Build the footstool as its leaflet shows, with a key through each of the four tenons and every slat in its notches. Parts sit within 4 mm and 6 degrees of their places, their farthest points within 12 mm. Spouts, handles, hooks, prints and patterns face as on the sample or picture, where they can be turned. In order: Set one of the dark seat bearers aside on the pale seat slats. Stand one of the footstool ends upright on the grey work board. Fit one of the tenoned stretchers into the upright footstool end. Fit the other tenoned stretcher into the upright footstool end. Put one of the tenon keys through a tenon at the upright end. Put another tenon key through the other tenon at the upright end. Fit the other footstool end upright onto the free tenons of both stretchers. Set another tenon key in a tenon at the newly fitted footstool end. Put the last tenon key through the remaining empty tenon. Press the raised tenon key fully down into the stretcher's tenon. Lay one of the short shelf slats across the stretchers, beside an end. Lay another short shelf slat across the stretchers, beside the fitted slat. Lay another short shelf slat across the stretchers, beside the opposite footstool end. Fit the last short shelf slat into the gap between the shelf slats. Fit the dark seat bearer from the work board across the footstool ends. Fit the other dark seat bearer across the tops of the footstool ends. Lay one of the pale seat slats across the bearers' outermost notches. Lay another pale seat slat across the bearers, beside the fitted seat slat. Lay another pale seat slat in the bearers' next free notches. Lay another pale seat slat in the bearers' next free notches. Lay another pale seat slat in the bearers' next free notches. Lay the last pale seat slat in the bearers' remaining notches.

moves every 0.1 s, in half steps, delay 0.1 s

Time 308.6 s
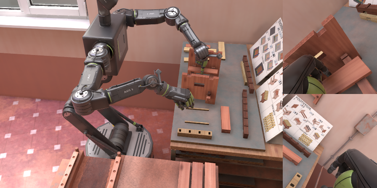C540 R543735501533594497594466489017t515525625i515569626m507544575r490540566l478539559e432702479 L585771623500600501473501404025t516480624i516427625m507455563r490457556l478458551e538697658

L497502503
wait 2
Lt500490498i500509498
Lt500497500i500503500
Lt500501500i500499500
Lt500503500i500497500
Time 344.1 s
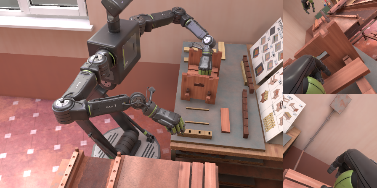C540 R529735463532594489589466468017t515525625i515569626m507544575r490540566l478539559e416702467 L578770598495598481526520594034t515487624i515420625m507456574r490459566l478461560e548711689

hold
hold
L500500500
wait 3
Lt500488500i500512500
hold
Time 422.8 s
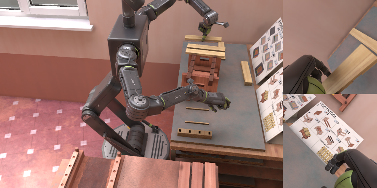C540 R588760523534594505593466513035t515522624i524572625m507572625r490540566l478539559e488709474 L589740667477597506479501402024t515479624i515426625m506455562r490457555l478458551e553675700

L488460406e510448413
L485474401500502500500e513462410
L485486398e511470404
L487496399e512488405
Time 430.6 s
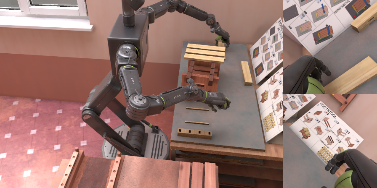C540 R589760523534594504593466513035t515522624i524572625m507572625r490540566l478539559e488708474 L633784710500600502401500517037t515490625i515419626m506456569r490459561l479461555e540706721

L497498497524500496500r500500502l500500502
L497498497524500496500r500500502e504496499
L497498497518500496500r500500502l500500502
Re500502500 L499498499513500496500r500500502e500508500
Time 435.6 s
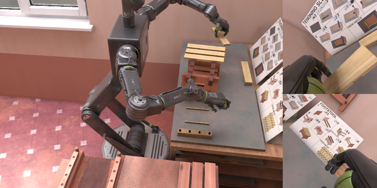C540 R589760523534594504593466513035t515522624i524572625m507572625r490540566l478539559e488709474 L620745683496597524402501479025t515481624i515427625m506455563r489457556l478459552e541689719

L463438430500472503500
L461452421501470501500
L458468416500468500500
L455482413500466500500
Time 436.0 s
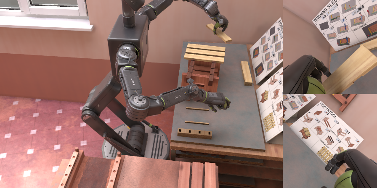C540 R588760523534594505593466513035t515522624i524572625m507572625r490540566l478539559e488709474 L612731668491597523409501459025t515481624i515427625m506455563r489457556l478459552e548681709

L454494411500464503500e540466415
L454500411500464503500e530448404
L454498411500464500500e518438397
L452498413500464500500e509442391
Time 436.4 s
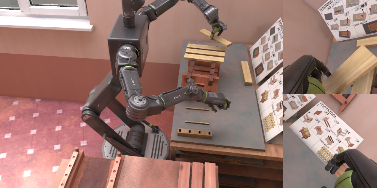C540 R589760523534594504593466513035t515522624i524572625m507572625r490540566l478539559e488709474 L602729648485597519422500437025t515481624i515427625m506455563r489457556l478459552e556673691

L454500414500464500500e505456393
L454502414500464500500e501466391
L454504414499464501500e501484397
L455506416497464500500e505504407
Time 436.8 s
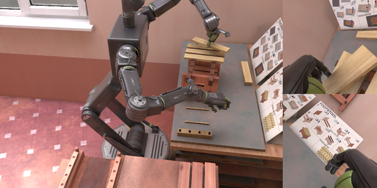C540 R588760523534594505593466513035t515522624i524572625m507572625r490540566l478539559e488709474 L592730628480597515442501418025t515481624i515427625m506455563r489457556l478459552e557662668

L455512416499466499500e506518414
L458520424500470500500e506524419
L465528437499474501500e507532435
L474528456499480501500e511538456
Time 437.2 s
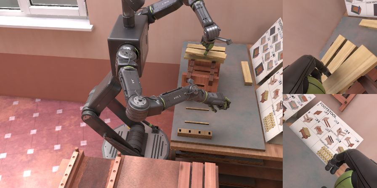C540 R588760523534594505593466513035t515522624i524572625m507572625r490540566l478539559e488709474 L583733609478597509465501406025t515481624i515427625m506455563r489457556l478459552e558664649

L484524474500488500500e513538476
L492514489499494499500e509524489
L496506498
L497500503
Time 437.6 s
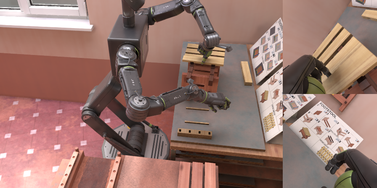C540 R589760523534594505593466513035t515522624i524572625m507572625r490540566l478539559e488709474 L579738602477597507475501403025t515481624i515427625m506455563r489457556l478459552e560671642

hold
hold
hold
hold
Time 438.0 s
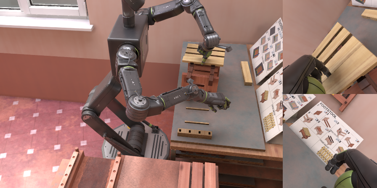C540 R588760523534594505593466513035t515522624i524572625m507572625r490540566l478539559e488709474 L579739602477597506475500403025t515481624i515427625m506455563r489457556l478459552e560671643

L500498506
hold
Lt502486497l500499499
hold
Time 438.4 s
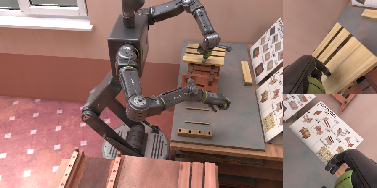C540 R588760523534594505593466513035t515522624i524572625m507572625r490540566l478539559e488709474 L579739602477597506475500403025t515481624i515427625m506455563r489457556l478459552e560671643

hold
L499500501
L497502500
L497506500
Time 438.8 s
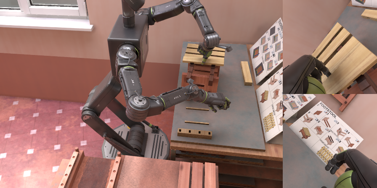C540 R588760523534594505593466513035t515522624i524572625m507572625r490540566l478539559e488709474 L579739602477597506475500403025t517480624i515427625m506455563r489457556l478458551e560671643

L497510500499500501500
L496510501
L497508503t500487498
L497508503
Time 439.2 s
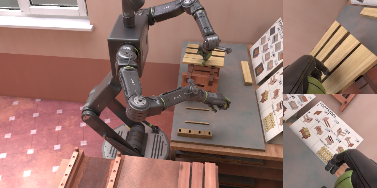C540 R588760523534594505593466513035t515522624i524572625m507572625r490540566l478539559e488709474 L579741601476597506475500403025t517480624i515427625m506455563r489457556l478458551e561673642

L497508503
L499506501
L499504501
hold
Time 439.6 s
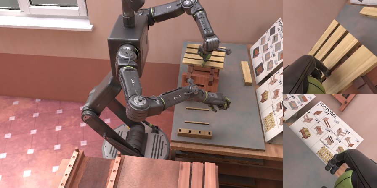C540 R588760523534594505593466513035t515522624i524572625m507572625r490540566l478539559e488709474 L579743601476597506475500403025t516481624i515427625m506455563r489457556l478458551e561674642

hold
Lt498512500i500501500l501500500
Lt499511500i500500501
Lt499511499i501500500
Lt499507499i500500499
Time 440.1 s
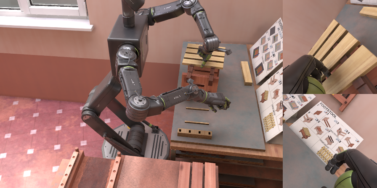C540 R588760523534594505593466513035t515522624i524572625m507572625r490540566l478539559e488709474 L579743601476597506475500403032t514488624i515427626m506455563r489457556l478458551e561674642

L497502503t500501500
hold
Lt500498500
Lt500498500
L497500503
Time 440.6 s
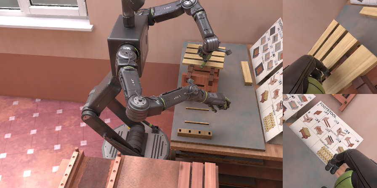C540 R588760523534594505593466513035t515522624i524572625m507572625r490540566l478539559e488709474 L579743601476597506475500403035t514491624i515427625m506455563r489457556l478458551e561674642

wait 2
L496498504
L493496504
L490492504
L487486507
L487474507500502500500e489474500
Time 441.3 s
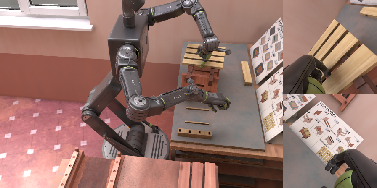C540 R589760523534594505593466513035t515522624i524572625m507572625r490540566l478539559e488709474 L579743601476597506475500403035t514491624i515426625m506455563r489457556l478458551e561673643

L496462507500504500500i500501500e480460497
L511458512500510497500e483464505
L528460518499516496500e490474518
L546466525496524493500
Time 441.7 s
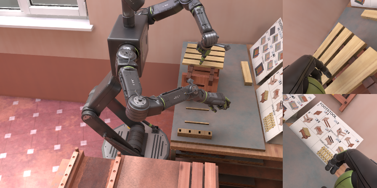C540 R588760523534594505593466513035t515522624i524572625m507572625r490540566l478539559e488709474 L578736603477597507471500404035t514491624i515427625m506455563r489457556l478458551e558667643

L560476531495532491500
L564486533495534489500
L566490531495534489500
L566492531493536490500
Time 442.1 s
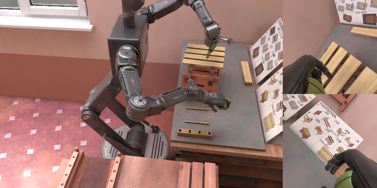C540 R589760523534594505593466513035t515522624i524572625m507572625r490540566l478539559e488709474 L591731609485599508451499413035t514491624i515427625m506455563r489457556l478458551e558663651

L567492533493536490500
L566494534492536491500
L566498534490536490500
L566504534490534490500
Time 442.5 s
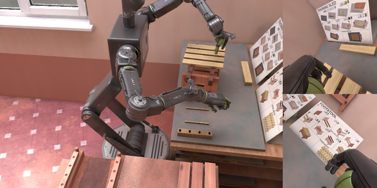C540 R588760523534594505593466513035t515522624i524572625m507572625r490540566l478539559e488709474 L606730615493600506429499429035t514491624i515427625m506455563r489457556l478458551e559664662

L566508534490534493500
L567516533489536494500
L567524533489536494500
L564538533489532494500
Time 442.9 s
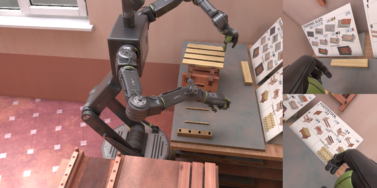C540 R588760523534594505593466513035t515522624i524572625m507572625r490540566l478539559e488709474 L622732622499600500413499451035t514491624i515427625m506455563r489457556l478458551e560668674

L563552531489532494500e508544537
L560566528489530494500
L557578528489530497500
L555586528489530497500
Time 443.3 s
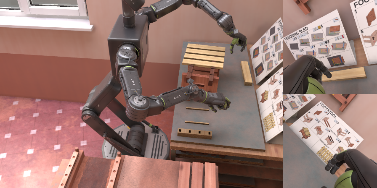C540 R588760523534594505593466513035t515522624i524572625m507572625r490540566l478539559e488709474 L636743628502600492404500473035t514491624i515427625m506455563r489457556l478458551e562678683

L556588527489528497500
L556590527487528498500e516574493
L555588525489528500500e516584482
L549580519490524498500e515592472
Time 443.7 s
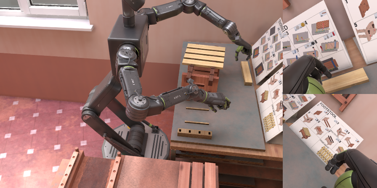C540 R589760523534594505593466513035t515522624i524572625m507572625r490540566l478539559e488709474 L649762634500599485400499496035t514491624i515427625m506455563r489457556l478458551e564694685

L541572516490518498500e508584465
L525554512493512498500
L513534507496508498500
L503516503
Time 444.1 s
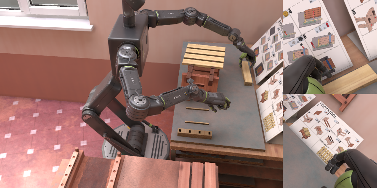C540 R589760523534594505593466513035t515522624i524572625m507572625r490540566l478539559e488708474 L658778638498598480401500511035t514491624i515427625m506455563r489457556l478458551e566711679

hold
hold
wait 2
L497496500
L497496497
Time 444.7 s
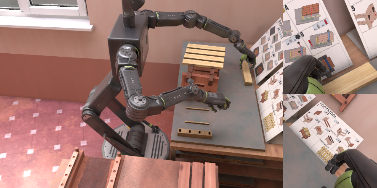C540 R588760523534594505593466513035t515522624i524572625m507572625r490540566l478539559e488708474 L658780638498598479401500512035t514491624i515427625m506455563r489457556l478458551e566713678

hold
hold
hold
L497502503t501498501i500490501m500501511r501503510l501503509
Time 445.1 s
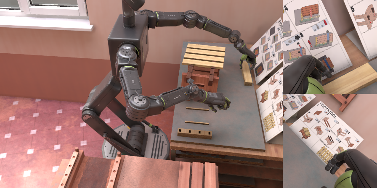C540 R588760523534594505593466513035t515522624i524572625m507572625r490540566l478539559e488708474 L658780638498598479401500512035t514491624i515427625m506455563r489457556l478458551e566713678

L497510506
L497520506501500501500t501499500i500493500
L498524507m500500503
L497524506
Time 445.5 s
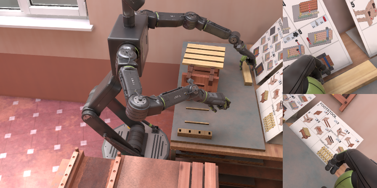C540 R588760523534594505593466513035t515522624i524572625m507572625r490540566l478539559e488708474 L658783639497598480401499512037t515489625i515417625m506456574r490460566l479461560e566715676

L496520504501500499500
L497512503
L497506503
L497502500
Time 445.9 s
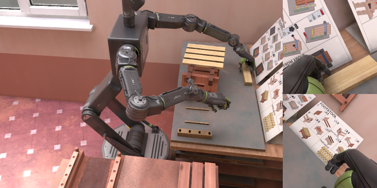C540 R588760523534594505593466513035t515522624i524572625m507572625r490540566l478539559e488708474 L658787639497598480401500512037t515489624i515417625m506457574r490460566l479461560e566718675

hold
hold
L497496503
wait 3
L496496504
hold
